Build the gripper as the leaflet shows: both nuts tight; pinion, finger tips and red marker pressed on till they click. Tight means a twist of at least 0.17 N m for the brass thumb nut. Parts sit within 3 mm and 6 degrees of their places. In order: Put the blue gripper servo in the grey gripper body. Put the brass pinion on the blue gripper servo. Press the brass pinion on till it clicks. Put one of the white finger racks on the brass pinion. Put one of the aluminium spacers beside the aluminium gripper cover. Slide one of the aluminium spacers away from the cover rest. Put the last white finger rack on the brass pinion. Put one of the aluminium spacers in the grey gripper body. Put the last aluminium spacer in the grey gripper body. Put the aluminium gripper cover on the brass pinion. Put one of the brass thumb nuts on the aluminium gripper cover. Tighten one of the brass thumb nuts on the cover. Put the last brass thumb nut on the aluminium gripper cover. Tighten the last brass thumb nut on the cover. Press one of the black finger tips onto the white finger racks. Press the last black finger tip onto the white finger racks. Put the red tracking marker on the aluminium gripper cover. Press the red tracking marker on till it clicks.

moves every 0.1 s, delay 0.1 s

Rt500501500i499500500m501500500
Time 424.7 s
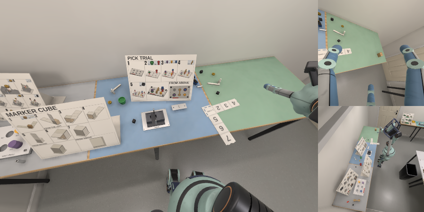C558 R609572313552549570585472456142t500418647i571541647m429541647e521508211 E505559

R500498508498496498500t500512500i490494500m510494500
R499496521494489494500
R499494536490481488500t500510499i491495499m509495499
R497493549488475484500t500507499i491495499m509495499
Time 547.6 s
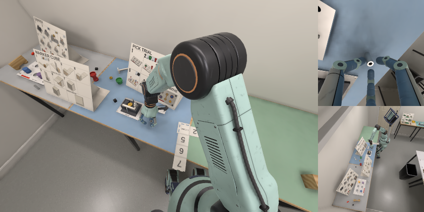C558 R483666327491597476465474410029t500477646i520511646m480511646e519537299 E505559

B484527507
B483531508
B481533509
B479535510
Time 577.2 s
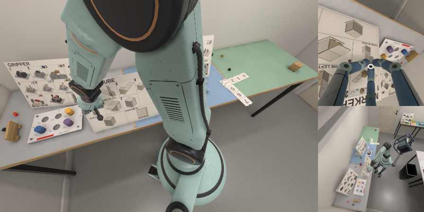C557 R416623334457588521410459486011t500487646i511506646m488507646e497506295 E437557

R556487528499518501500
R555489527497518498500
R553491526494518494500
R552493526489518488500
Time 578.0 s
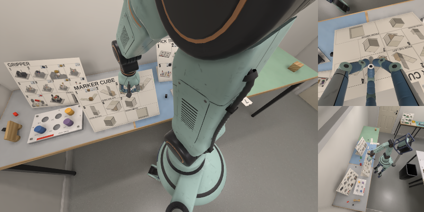C557 R464615356485597517412479542011t500487646i511506646m488507646e511503287 E437557

R560503526488520491500
R560505524491519494500
R560508524495519497500
R560510523498518498500
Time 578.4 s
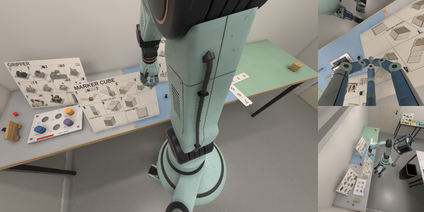C557 R490616366498600502427498568011t500487646i511506646m488507646e507504296 E437557

R560512522500517498500
R560515522502516499500
R560518521504515499500
R559522520504514498500
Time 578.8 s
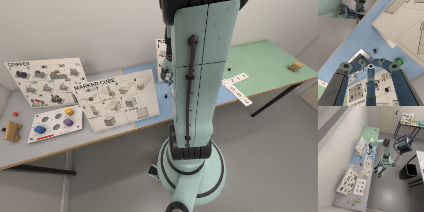C557 R516621376499600501447498585011t500487646i511506646m488507646e510506306 E437557

R556526519502513498500
R550532517498511499500
R541536515496509500500t500506497i494496497m505497498
R526534509496506500500
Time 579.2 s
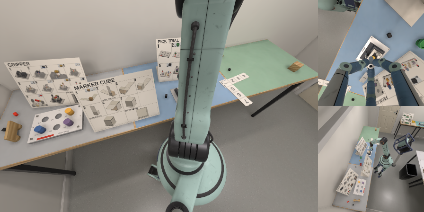C557 R539632383500600504464497593011t500487646i511506646m488507646e518510322 E437557

R511529504
R502517501500501499500
hold
R500501500
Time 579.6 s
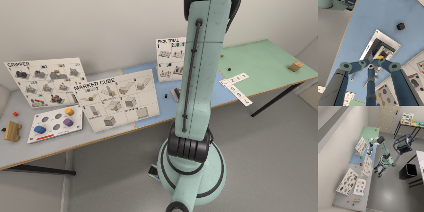C557 R546644385500600500470500595011t500487646i511506646m487508646e523516333 E437557

hold
hold
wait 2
R499501501
R499503501
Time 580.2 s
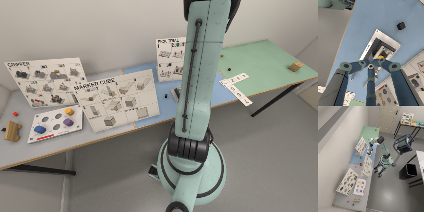C557 R546644386500600500470500595011t500487646i511506646m487508646e523516333 E437557

R499504501500500501500
R500505500
R500505500
R500504500
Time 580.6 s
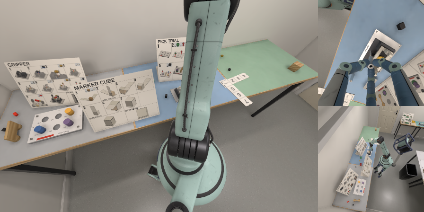C557 R546645386499600500470500595011t500487646i511506646m487508646e523517334 E437557

R500504500
R500503500
R500502500
hold
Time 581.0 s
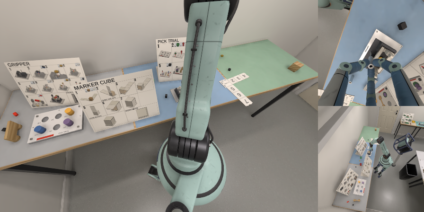C557 R546647386499600500470500595011t500487646i511506646m487508646e524518335 E437557

hold
hold
R500511499i494497497m505495497
R500523499499500499500
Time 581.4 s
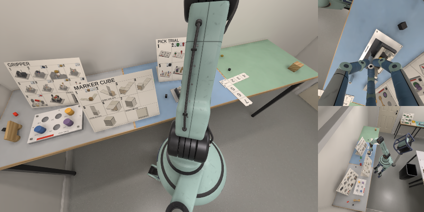C557 R546648386499600500470499595011t500487646i511506646m487508646e524518336 E437557

R500527500
R500524500
R501514499
hold
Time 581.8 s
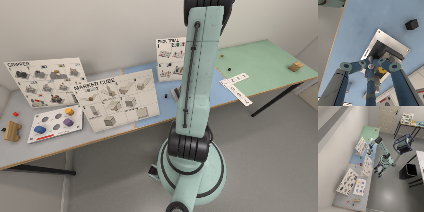C557 R546658385500600499470501595011t500487646i511507646m487507646e525523342 E437557

R500500499
hold
hold
hold
Rm506497497
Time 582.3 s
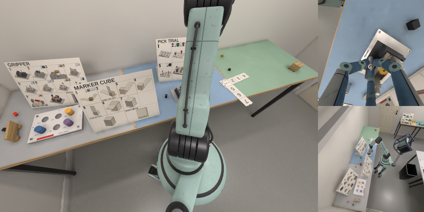C557 R546659385500600499470501595011t500487646i511507646m487507646e525524343 E437557

R501500499
hold
hold
Rt500503499i495497498m504496498
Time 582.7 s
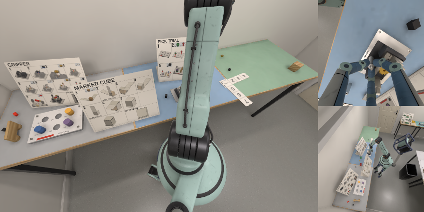C557 R546659385500600499470501595011t500488646i511507646m488508646e525524343 E437557

Rt500501499i498499499m501499499
Rt500499500i501500500m499501500
Rt500497500i502501500m498501500
hold
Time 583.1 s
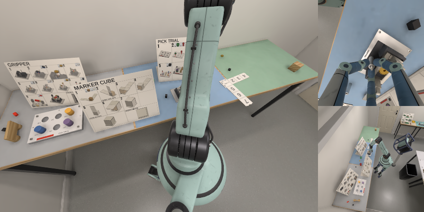C557 R546659385500600499470501595013t500487646i512508647m487509646e525524343 E437557

hold
R500499500
R500495501t500499500i501500500
R500491500i502500500
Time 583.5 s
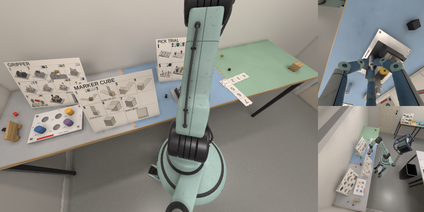C557 R546658385500600499470501595016t500485646i513509647m486509646e525524343 E437557

R500493500t500498501
hold
hold
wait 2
R502490501t500494500i505503500m495502501
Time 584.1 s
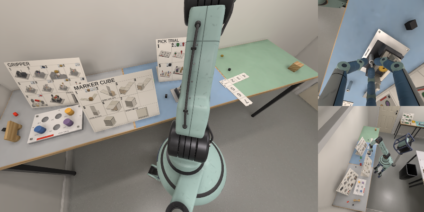C557 R546656385500600499470501595018t500483647i515509647m485509646e525522341 E437557

R506480504501500500500
R519477513504499499500m495502500
R533481521507498498500
R543487524509497496500
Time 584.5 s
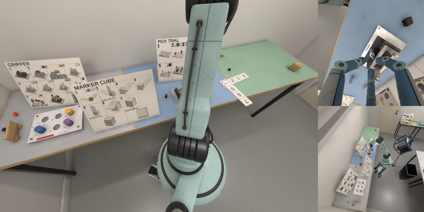C557 R550649388501600502469498595028t500477647i519511647m481511647e526520338 E437557

R549492524508497496500
R553498518502497498500
R555504511495498501500
R549513501492498503500
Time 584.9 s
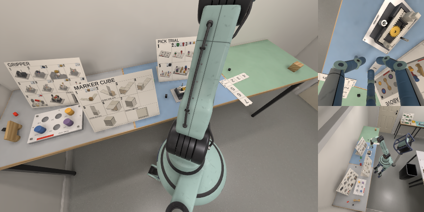C557 R571645398504599511465491593030t500477647i520512647m480512646e535522340 E437557

R540521493492498503500
R523524493
R508522496498500500500
R500513499
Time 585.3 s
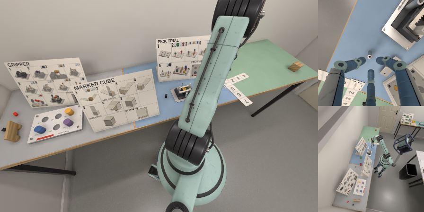C557 R587653396500600501463499593030t500477647i520512647m480512646e548532346 E437557

R499504500
hold
R500500500
hold
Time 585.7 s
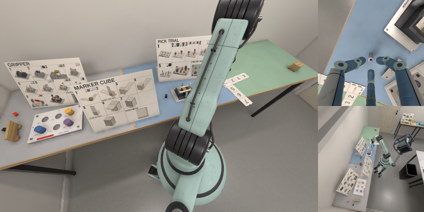C557 R588656396500600500463500593030t500477647i520512647m480512646e549533348 E437557

hold
hold
R500508500
R501516501
R501518501
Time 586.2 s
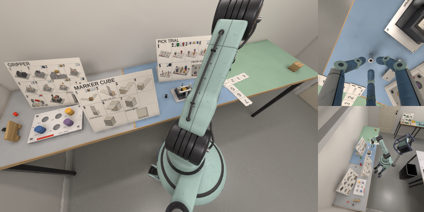C557 R588659396500600500463500593030t500477647i520512647m480512646e549534348 E437557

R501516500
R500509500
hold
hold
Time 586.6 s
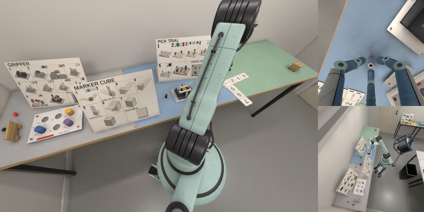C557 R588664396500600500463500593030t500477647i520512647m480512646e551538351 E437557

hold
Rt500511500i490494500m510494500
Rt500504499i496497499m504498499
Rt500504500i496498500m503498500
Rt500505500i496498500m504497500
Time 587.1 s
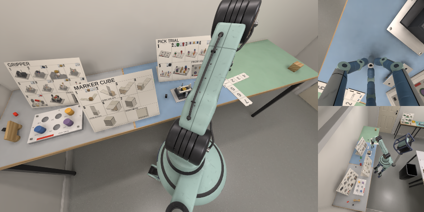C557 R588664396500600500463500593018t500483646i515508647m485509646e551538351 E437557

Rt500505500i496498500m503498500
Rt500504500m504498500
Rt500503499i496498498m503498499
Rt500505497i492496496m507496496
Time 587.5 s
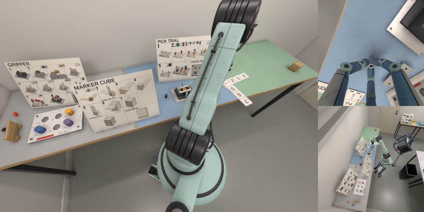C557 R588664396500600500463500593012t500486647i512507647m487507647e551538351 E437557

Rt500505497
Rt500506497i492495496m508496496
hold
hold
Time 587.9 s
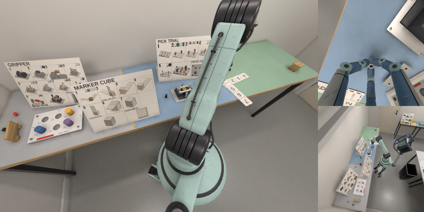C557 R588664396500600500463500593010t500487646i512507647m488507646e551538351 E437557

R500487500501497500500m507496497
R498473500502494499500
R490460500506488496500
R481453502511482493500
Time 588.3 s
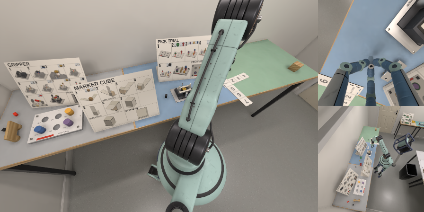C557 R587657396501600503457498590010t500488646i512506647m488507646e549534348 E437557

R471455503515478490500
R463463504516476489500
R455472506509473491500
R448478509500470495500
